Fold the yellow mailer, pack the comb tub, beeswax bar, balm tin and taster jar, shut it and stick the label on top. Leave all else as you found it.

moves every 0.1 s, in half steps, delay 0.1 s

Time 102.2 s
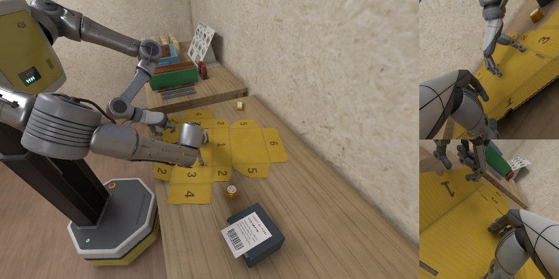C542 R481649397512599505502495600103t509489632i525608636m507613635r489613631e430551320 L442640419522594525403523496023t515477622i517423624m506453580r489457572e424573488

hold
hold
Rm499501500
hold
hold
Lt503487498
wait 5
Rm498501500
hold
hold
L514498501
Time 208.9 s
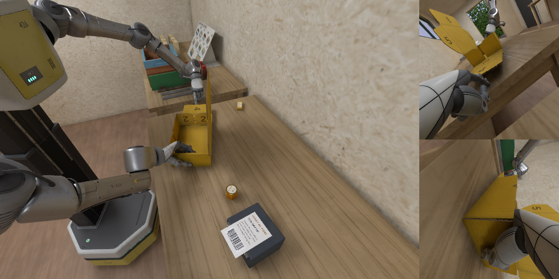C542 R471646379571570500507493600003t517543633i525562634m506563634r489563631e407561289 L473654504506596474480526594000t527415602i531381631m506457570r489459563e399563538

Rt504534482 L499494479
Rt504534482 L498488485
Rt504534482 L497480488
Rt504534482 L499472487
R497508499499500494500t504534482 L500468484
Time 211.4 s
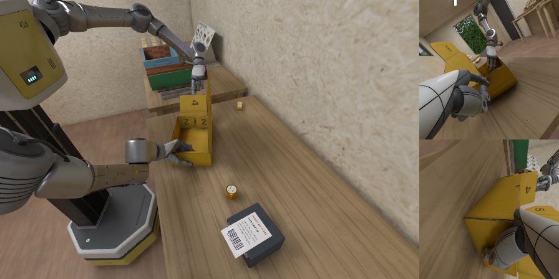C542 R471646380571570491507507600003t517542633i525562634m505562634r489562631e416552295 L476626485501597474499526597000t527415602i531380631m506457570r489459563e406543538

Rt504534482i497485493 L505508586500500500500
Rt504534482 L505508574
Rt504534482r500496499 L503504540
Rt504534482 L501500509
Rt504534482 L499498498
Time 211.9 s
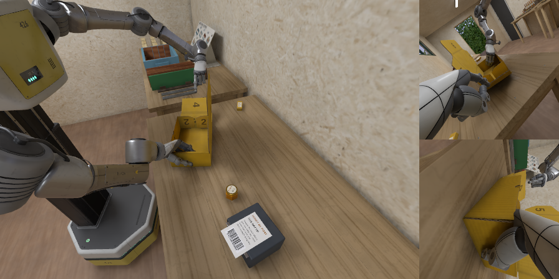C542 R471646380571570491506507600003t517542633i523562634m505562634r489562631e416552295 L477627502500596473499527596000t527415602i531381631m506457570r489459563e405547539

Rt504534482r500495498
Rt504534482
Rt504534482
Rt504534482 Lt499503505i500500501m500500501
Rt503534482 Lt495520520i498502502m500502515r500503508
Rt503534482 Lt489551533i496505504m500484548r499498537
Rt503534482 Lt485577526i495506503m501454560r498468562
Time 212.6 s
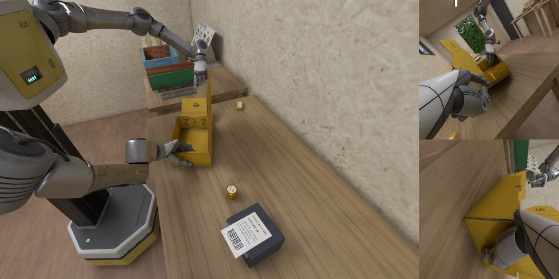C542 R471646380571570491506507600003t517542633i523562634m505562634r488562631e416552296 L477627502500597474499526597000t526420609i530381632m505458574r489460566e405547539

Rt503534482 Lt488568511i496504502m501433543r499429554
Rt503534482 Lt493546498i498502501m501449515r500439527
Rt503534482 Lm500474501
Rt503534482 Lm500491500r501485498
Rt503534482 Lt500501500i500501500m500501500r500496499
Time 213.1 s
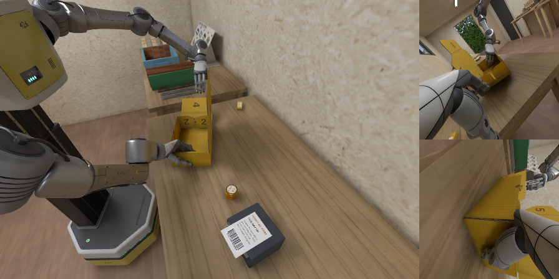C542 R471646380571570491506507600003t517542633i523562634m505562634r488562631e416552296 L477627502500597474499526597102t509508634i525387635m506391635r488396633e405547539

Rt503534482 L497500495t501495501i500504501m500507500r500503499
Rt503534482 L495500491t501491501i500507501m500510500r500509500
Rt502534483 L496502489501502497500t502490500i500509500m500510500r500510500
Rt502534483 L496502489i500510500m500510500r500511500
Rt502534483 L494502490499500498500i500510499m500511500r500511500
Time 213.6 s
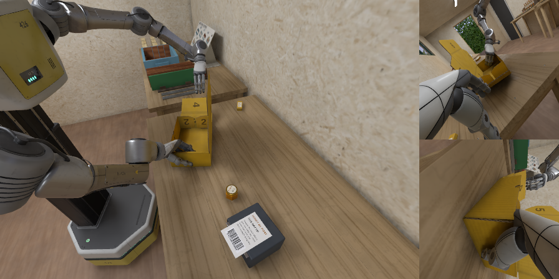C542 R471646380571570491506507600003t517542633i523562634m505562634r488562631e416552296 L477628501501597474500526597087t510501636i525396636m506399635r489399632e405547539

Rt502534482 L494502490499500498500t500498499i500510500m500511500r500510500
Rt502534482i500485494 L496502489501500497500t501494500i500510500m500511500r500510500
Rt502534482 L496502489501500497500t501491500i500510500m500510500r500510500
Rt502534482i499486494 L494502490t502490500i500510500m500510500r500511500
Rt502534482 L494500490501502497500t502490500i500510500r500505500
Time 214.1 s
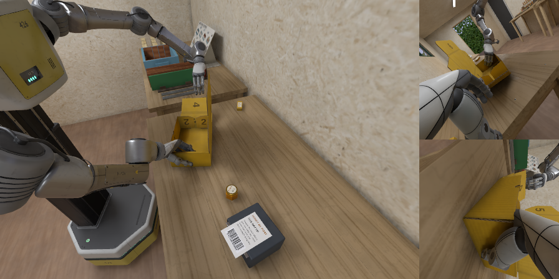C542 R471646380571570491506507600003t517542633i525562634m505562634r488562631e416552296 L476629498503597474500526597061t512492634i525413635m506416635r489417632e404547540

Rt502534482 L496500489500502496500t502489500i500510500m500505500r500505500
Rt502534482 L496502489t502489500i500505500m500504500r500503500
Rt502534482 L495502491t500497500i500501500m500501500
Rt502534482 L494502490499500498500t500490499i499507499m500505499
Rt502534482 L496502489t500499500i500502500m500501500
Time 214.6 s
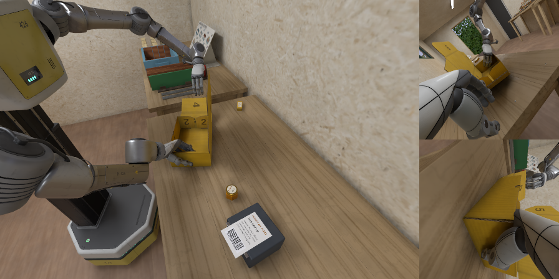C542 R471646380571570491507507600003t517542633i525562634m505562634r488562631e416552296 L475630496505596474502526597036t514477634i525424636m506425635r489425632e403547541

Rt502534482 L496502489501500497500t500497500
Rt502534482 L496506489501500497500t500493499i500503500m500501500
Rt502534482 L496514489501500497500t500501500i500499500m500499500
Rt502534482 L497518488500500496500t500501500m500499500e509510492
Rt502534482 L498518489
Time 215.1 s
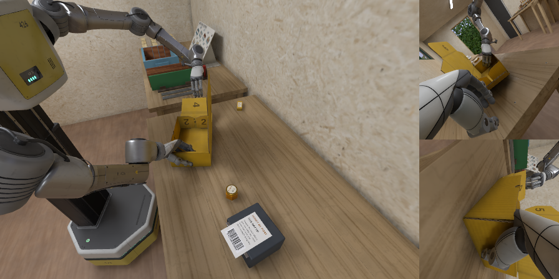C542 R471646380571570491507507600003t517542633i525562634m505562634r488562631e416552296 L474632493507596474502526597026t515470633i525429635m506427635r489425632e402548541

Rt502534482 L498516489501498497500
Rt501534482 L498518489501498497500
Rt501534482 L498518489500500496500
Rt501534482 L497518488
Rt501534482 L497518488501498497500
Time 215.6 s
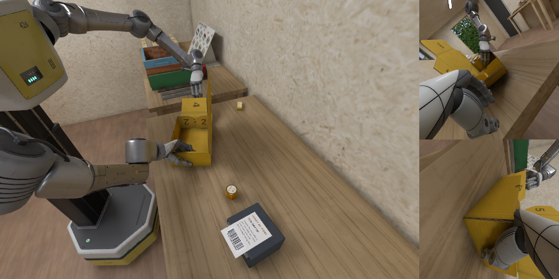C542 R471646380571570491507507600003t517542633i525562634m505562634r488562631e416552295 L475637491510596474503526597030t515473634i525426635m506426635r489425632e402550540

Rt501534482 L498518489501498497500
Rt501534482 L497520488500500496500
Rt501534482 L496522481501500497500
Rt501534482 L495514461503500498500m501496501
Rt501534482 L494500431505500497500m501493501
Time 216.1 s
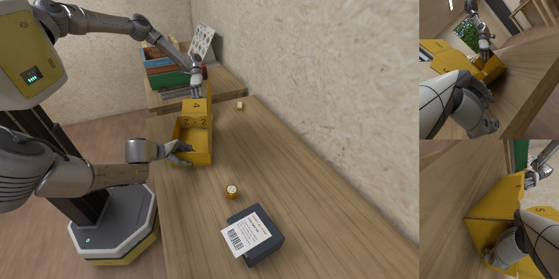C542 R471646380571570490507507600003t517542633i525561634m505562634r488561631e416552295 L474641490514595472502528596028t515473634i525426635m506432634r489425632e401554540

R499508505500500496500t504536482i498487494 L492490414507502496500m501489502
Rt504536482 L497478420507500496500m501492501
Rt504535482 L495462426505498492500
Rt504535482i498486494m500491496 L492450425503498489500
Rt504535482 L494444427502498487500m501500500
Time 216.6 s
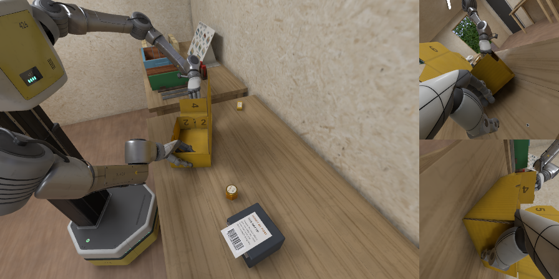C542 R471646379571569490507507599003t517541633i524561633m505561634r488561631e416552296 L474637470518595474502526596032t515473634i525426635m507423636r489425632e402551539

Rt504535482 L495448429499498487500m500501500
Rt504535482 L495458433499496487500m500501500
Rt504535482 L495468438499496487500m499501500
Rt504535482 L495482445499498487500m499501500
Rt504535482 L495496452502498487500
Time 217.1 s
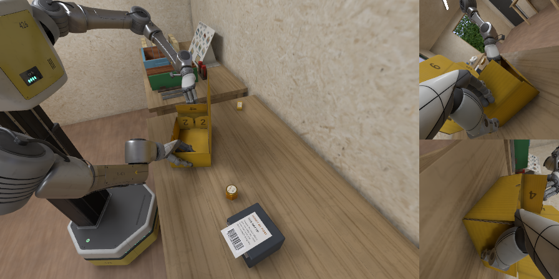C542 R471646379572569490507507599003t517541633i524561633m505561634r488561631e416552296 L473624452530592475502525597031t515473634i525426635m507425635r489425632e404546540

Rt504535482 L494508459504498491500
Rt504535482 L497516467507500496500m500501500
Rt504535482 L497520476509500499500
Rt504535482 L498526480512500500500i501495502
Rt504535482 L499530487513500499500i501493502
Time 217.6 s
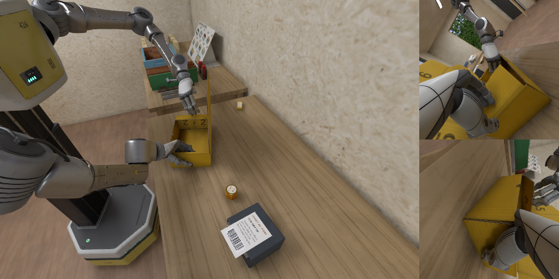C542 R471646379572569490507507599003t517541633i524561633m505561634r488561631e416552296 L473626442537591480502521598028t515473634i524431634m506426635r489425632e408546536

Rt504535482 L498532492518500499500i501492502
Rt504535482 L497534495521500499500i501495501
Rt504535482 L498532497522500501500
Rt504535482 L501532497522500501500i501500500
Rt504535482 L501534497523500500500i500502500m500501500r500501500
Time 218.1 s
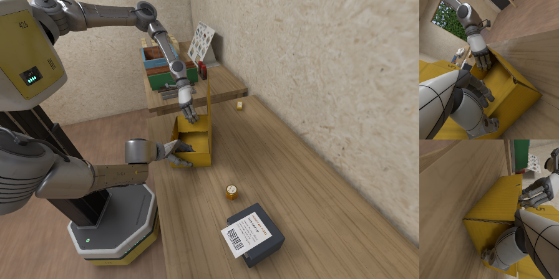C542 R471646379572569490507507599003t517541633i524561633m505561634r488561631e416552296 L472634440537593495502505600032t515473634i525422636m506426635r489425632e418539527

Rt504535482 L500526500515500498500t500497501i500504499m500504500r500505500
Rt504535482 L499512503503500498500m500501500r500506500
Rt504535482 L499504505496500498500t501496500m500499500r500506500
Rt504535482 L500504507495500499500t501495500r500506500
Rt504535482 L501504506495500499500t501495500r500506500
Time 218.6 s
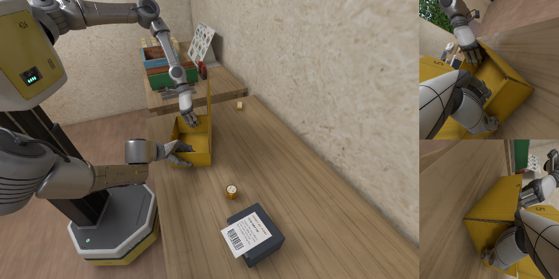C542 R471646379572569490507507599003t517541633i524561633m505561634r488561631e417552296 L473639440539592503502496600028t515470634i525424636m506427635r489431632e422537521

Rt504535482 L500502504493500497500t501496500i499501500r500506500
Rt504535482 L500502504493500497500t501491497i499507499m500504499r500497499
Rt504535482 L500502504493500497500t502476491i498515496m500508497
Rt504535482 L502502503495500499500t504465484i498521493m500511496r500498499
Rt504535482 L500498500493500500500t503467484i498519493r500503499
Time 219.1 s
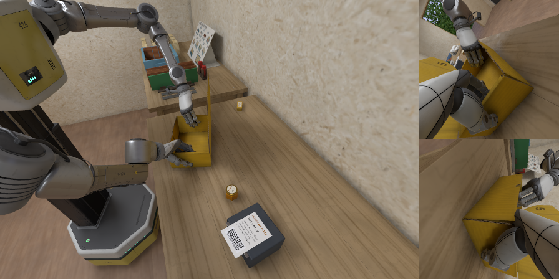C542 R471646379572569490507507599003t517541633i524561633m505561634r488561631e416552296 L473640441541591498502501600018t516464633i525428635m506430634r489432631e418543525

Rt504535482 L499496498492500498500t503467484i498519493m500509497r500505498
Rt504535482 L499496498492500498500t503468485
Rt504535482 L499496498492500498500t503468485
Rt504535482 L497496499492500498500t503468485r500503499
Rt504535482 L497496499492500498500t502468485i498517494m499508497
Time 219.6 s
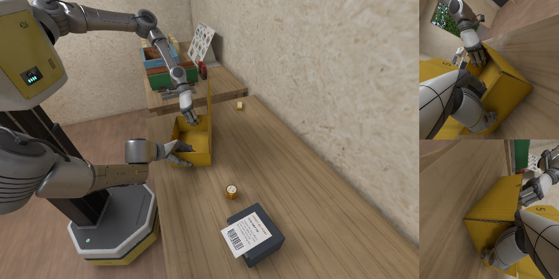C542 R471646379572569490507507599003t517541633i524561633m505561634r488561631e416552296 L473640441542591492502507600013t517461633i524431634m507432634r489434630e413549529

Rt504535482 L498496497492500498500t502470485i499515495
Rt504535482 L500496496492500498500t502471485i499513495r500503499
Rt504535482 L498496497492500498500t502469485i499513495m500508497r500504499
Rt504535482 L497494495490500499500t501471486m500507498
Rt504535482m500490495 L497494495490500499500t501471486i498511496r500504499
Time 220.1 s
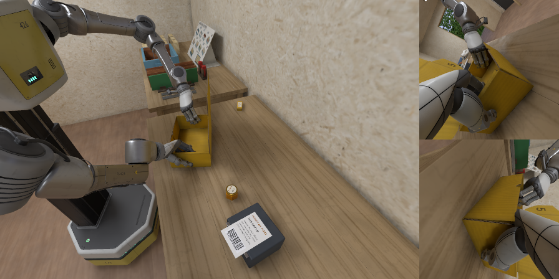C542 R471646379572569490507507600003t517541633i524561633m505561634r488561631e416552296 L473640442543589486502514599004t518457632i525438633m506436633r489435630e407557533

Rt504535482 Lt501471486r500505499
Rt504535482 Lt501471486
Rt504535483 Lt500471486r500506498
Rt504535483 Lt500471486r500507498
Rt504535483 Lt500472486i499510496
Rt504535483 L497506495504500495500t498479491i499506498m500504498r500506498
Rt504535482 L497518495510498489500t497484494i500503500m500503499r500505498
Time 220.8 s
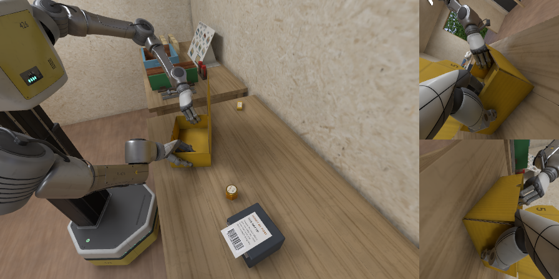C542 R471646379572569490507507600003t517541633i524561633m505561634r488561631e416552296 L473640442544589484503517599004t517457632i524438633m507436634r488435631e406558533

Rt504535482 L496522493515498482500t496488496i500501500m500502499
Rt504535482 L494528494517498478500t495491497i500499500m500501500r500504498
Rt504535482 L494528494517498474500t495492498i500499500r501503499
Rt504535482 L494522494514498468500t494493498i500499500m499500500r501501500
Rt504535482 L493516497510500471500t495492497i499503499
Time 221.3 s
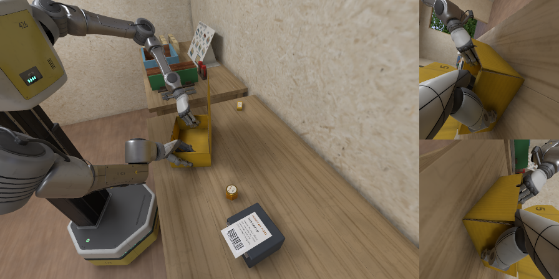C542 R471646379572569490507507599003t517541633i524561633m505561634r488561631e417552296 L473645442561579497503501600007t517459633i524436634m507436634r489437630e407560531

Rt504535482 L493512497505500474500t495492497
Rt504535482 L495514499504502479500t495493498i500502500m500501500r500499500
Rt504535482 L496516500501502483500t500491497
Rt504534482 L496516500500502484500t500491498
Rt504534482 Lt500491497
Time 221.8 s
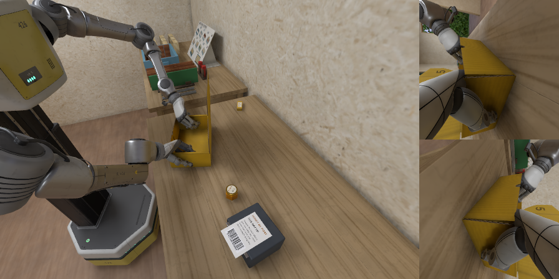C542 R471646379572569490507507599003t517541633i524561633m505561634r488561631e417552296 L473645442571570502501496600006t517459633i524437634m506436634r489436630e406563531

Rt504534482 Lt500492497r499499501
Rt504534483 Lt500492498
Rt504534483 Lt500492498
Rt504534483 Lt500492498r500501500
Rt503531486i498487494m500491496 Lt500493498
R500502500501496506500t501515495i499494498m500496498r500498499 L495508491498506497500t500497499i500501500m500501500
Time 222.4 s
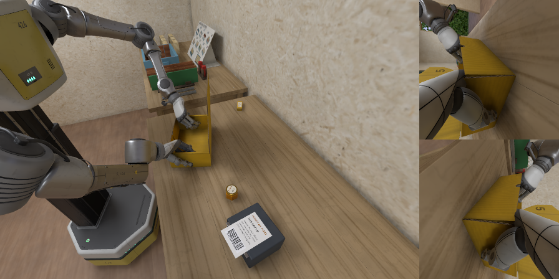C542 R471646379572569490507507599003t517541633i525561633m505561634r488561631e417552296 L473646442571570503500496600006t517458633i525436634m506436634r488435631e407562531

R501496497503490517500t500500499i500500501m500499500r500501500 L495500487500504512500t500501500i500501500m500501500r500499500
R501494497505490516500t500500499i500501500m500501500 L495496487501502509500i500499500m500499500
Rt500500499 L495492491500500500500r500498500
Rt500501500i500501500m500502500r500502500 Lt500499499i500498500m500498500r500498500
Rt500501500i500502500m500502500r500503500 Lt500500499i500498500m500497500r500497500
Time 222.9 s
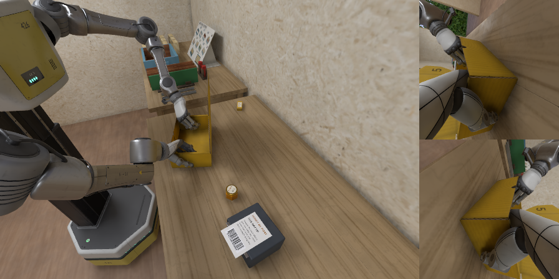C542 R472646379565576495501505600008t516538634i524562634m506562634r488562631e416550294 L473646441565576504501495600010t517461634i525435635m506435634r488434631e411556529

Rt499496499i500506500m500506500r500507500 Lt499505499i500494500m500494500r500494500
Rt498490500i500511501m500510501r500510501 Lt498512500i500490501m500490501r500492500
Rt498486500i500514501m501512501r500512501 Lt498514500i500490501m500491501r500492500
Rt498491501i500510501 Lt498509501
Li500498500
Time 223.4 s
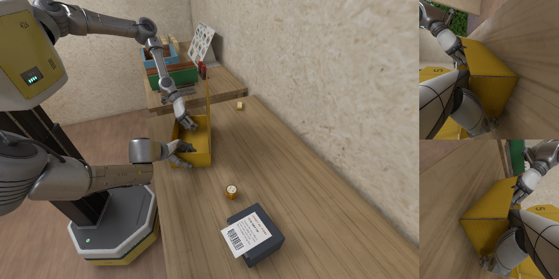C542 R471645379565576495501505600029t515528634i525574635m506573635r488573631e415550294 L472645441566575503501495600032t515472633i525425635m506425635r488425631e411556529

R497496499i500500501
R497476499501500506500t500501500 L498476501498500508500i500501500
R497446499503500517500i500498500 L498446501497500518500
R496424493507500526500 L497424507495500526500
R495416487507502531500 L495416515494500529500
